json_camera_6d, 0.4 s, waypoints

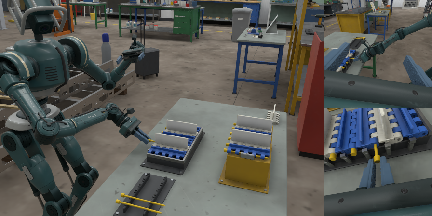R -67 144 1424, 79 62 -7, -34 35 -87, 11. L -171 -248 1647, -17 47 -87, -96 12 25, 110. Base. Camera 709, 2 -93 -37
{"right": {"position": [-0.067, 0.144, 1.424], "rotation": [0.514, -0.708, -0.483, -0.344, 0.346, -0.873], "gripper": 0.011}, "left": {"position": [-0.171, -0.248, 1.647], "rotation": [-0.222, -0.875, -0.431, -0.961, 0.121, 0.250], "gripper": 0.110}, "base": [0.000, 0.000, 0.000]}

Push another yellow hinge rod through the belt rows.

{"right": {"position": [-0.038, 0.148, 1.414], "rotation": [0.506, -0.708, -0.493, -0.354, 0.351, -0.867], "gripper": 0.000}, "left": {"position": [-0.171, -0.248, 1.647], "rotation": [-0.222, -0.875, -0.430, -0.961, 0.121, 0.250], "gripper": 0.110}, "base": [0.000, 0.000, 0.000]}
